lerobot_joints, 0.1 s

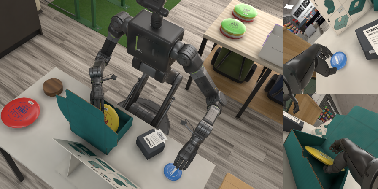R joints 10 17 -22 122 35 -50 -11, 450 -34 101, 41 38 -83, 61 56 56, 64, tips 15 2 123, 21 82 125, 4 80 125, -12 79 121, -28 81 110. L joints -3 49 22 105 57 -65 -7, 438 477 77, 14 -1 -99, -99 8 -14, 45, tips 15 -17 124, 21 -77 126, 4 -77 125, -12 -77 122, -28 -79 109. Torso joints 278. Base. Camera 1132 542 1378, -56 -28 -78, -55 83 10
{"right_j1.pos": 10.0, "right_j2.pos": 17.4, "right_j3.pos": -21.5, "right_j4.pos": 122.1, "right_j5.pos": 34.5, "right_j6.pos": -50.4, "right_j7.pos": -11.4, "right_grip.pos": 66, "right_thumb_x.pos": 15.3, "right_thumb_y.pos": 2.4, "right_thumb_z.pos": 123.4, "right_index_x.pos": 21.0, "right_index_y.pos": 82.0, "right_index_z.pos": 125.1, "right_middle_x.pos": 3.7, "right_middle_y.pos": 80.1, "right_middle_z.pos": 125.2, "right_ring_x.pos": -12.0, "right_ring_y.pos": 78.7, "right_ring_z.pos": 121.4, "right_little_x.pos": -28.0, "right_little_y.pos": 81.2, "right_little_z.pos": 110.2, "left_j1.pos": -3.1, "left_j2.pos": 48.7, "left_j3.pos": 21.5, "left_j4.pos": 105.0, "left_j5.pos": 56.7, "left_j6.pos": -65.0, "left_j7.pos": -7.1, "left_grip.pos": 47, "left_thumb_x.pos": 15.2, "left_thumb_y.pos": -16.9, "left_thumb_z.pos": 124.1, "left_index_x.pos": 21.0, "left_index_y.pos": -77.0, "left_index_z.pos": 125.6, "left_middle_x.pos": 4.0, "left_middle_y.pos": -76.9, "left_middle_z.pos": 125.1, "left_ring_x.pos": -12.5, "left_ring_y.pos": -77.4, "left_ring_z.pos": 121.7, "left_little_x.pos": -27.5, "left_little_y.pos": -79.4, "left_little_z.pos": 109.1, "t1.pos": 277.8, "forward.pos": 0.0, "left.pos": 0.0, "turn_left.pos": 0.0}

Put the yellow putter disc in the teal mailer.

{"right_j1.pos": 12.3, "right_j2.pos": 17.1, "right_j3.pos": -22.7, "right_j4.pos": 121.6, "right_j5.pos": 32.2, "right_j6.pos": -58.1, "right_j7.pos": -8.7, "right_grip.pos": 91, "right_thumb_x.pos": 16.3, "right_thumb_y.pos": -13.6, "right_thumb_z.pos": 120.7, "right_index_x.pos": 21.0, "right_index_y.pos": 89.5, "right_index_z.pos": 125.4, "right_middle_x.pos": 3.7, "right_middle_y.pos": 89.1, "right_middle_z.pos": 125.6, "right_ring_x.pos": -12.9, "right_ring_y.pos": 89.9, "right_ring_z.pos": 121.8, "right_little_x.pos": -27.4, "right_little_y.pos": 88.4, "right_little_z.pos": 109.5, "left_j1.pos": -3.1, "left_j2.pos": 48.7, "left_j3.pos": 21.5, "left_j4.pos": 105.0, "left_j5.pos": 56.7, "left_j6.pos": -65.0, "left_j7.pos": -7.1, "left_grip.pos": 47, "left_thumb_x.pos": 15.1, "left_thumb_y.pos": -17.0, "left_thumb_z.pos": 123.9, "left_index_x.pos": 21.0, "left_index_y.pos": -77.2, "left_index_z.pos": 125.8, "left_middle_x.pos": 4.0, "left_middle_y.pos": -76.9, "left_middle_z.pos": 125.1, "left_ring_x.pos": -12.5, "left_ring_y.pos": -77.2, "left_ring_z.pos": 121.7, "left_little_x.pos": -27.5, "left_little_y.pos": -79.7, "left_little_z.pos": 109.1, "t1.pos": 277.8, "forward.pos": -0.1, "left.pos": -0.1, "turn_left.pos": 0.0}
